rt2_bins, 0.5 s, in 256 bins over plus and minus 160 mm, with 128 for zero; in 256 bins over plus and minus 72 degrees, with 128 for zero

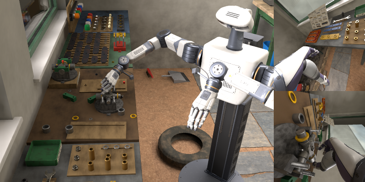R 380 -635 109, 59 -46 -66, 70 70 13, 32, tips 15 15 125, 15 79 126, 6 44 74, -10 40 66, -22 39 59. L 476 73 302, 0 0 -100, -100 0 0, 96, tips 15 12 123, 21 -106 124, 4 -106 125, -13 -107 122, -28 -104 102. Base. Camera 1434 565 1085, -64 -56 -52, -66 75 1

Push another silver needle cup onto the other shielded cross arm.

0 127 128 166 128 128 128 172 128 128 128 128 128 128 128 128 128 128 128 128 128 128 128 128 128 128 128 128 128 0 128 128 128 128 128 128 128 128 128 128 128 128 128 128 128 128 128 128
